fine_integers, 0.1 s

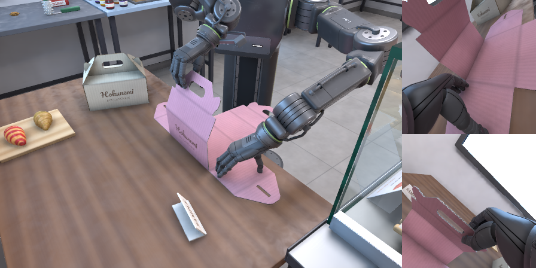R 500 -65 177, 20 -14 -97, 78 -58 25, 0, tips 13 34 104, 18 44 104, 4 44 105, -10 45 101, -23 42 91. L 591 106 12, 2 -3 -100, -28 96 -3, 81, tips 13 10 102, 18 -89 104, 3 -90 105, -11 -90 102, -24 -88 86. Base. Camera 1151 193 539, -76 -26 -60, -31 95 -1
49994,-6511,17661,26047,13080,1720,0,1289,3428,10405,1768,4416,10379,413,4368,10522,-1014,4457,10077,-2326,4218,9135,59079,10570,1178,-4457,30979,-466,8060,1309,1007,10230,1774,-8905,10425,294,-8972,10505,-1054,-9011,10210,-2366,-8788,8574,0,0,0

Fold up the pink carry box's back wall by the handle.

48729,-5476,16324,27123,13471,902,0,1515,5431,9504,1735,4020,10225,448,3076,9752,-978,4430,10126,-2323,4157,9114,59096,10643,294,-4577,31041,-346,7228,1673,574,10350,1774,-8905,10425,136,-8380,10644,-1055,-9011,10210,-2367,-8788,8574,-7,23,2
